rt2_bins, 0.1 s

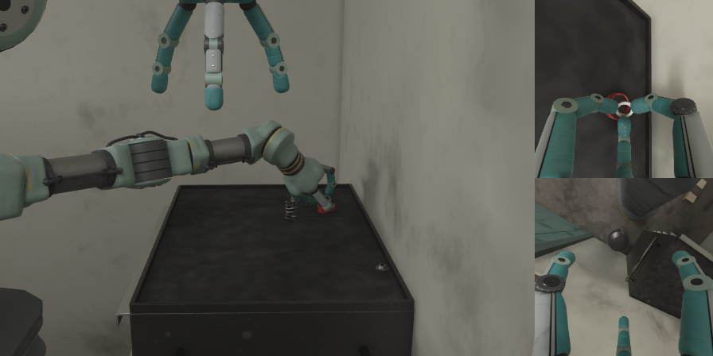R 452 48 385, 0 0 -100, 0 100 0, 142, tips 0 -82 147, 71 41 147, -71 41 147. L 657 741 27, 54 47 -70, 53 45 72, 20, tips 0 19 132, 16 -8 132, -15 -8 132. Camera 492 -645 474, 2 96 -27, 100 -2 0

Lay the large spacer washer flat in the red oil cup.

0 128 128 128 128 128 128 0 128 128 128 128 128 128 128 128 128 128 128 128 128 128 128 246 128 129 129 128 128 128 127 127 128
